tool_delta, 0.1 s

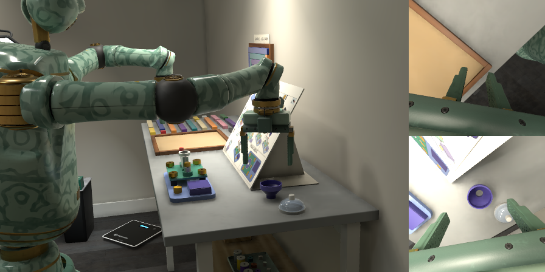R 142 312 1067, 0 100 -1, 96 0 -27, 100. L -145 284 1534, 1 100 0, -80 1 -61, 34. Base. Camera 414, -1 22 97, 100 5 0

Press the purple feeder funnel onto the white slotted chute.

R498507519500501505500 L500500500 B500500500
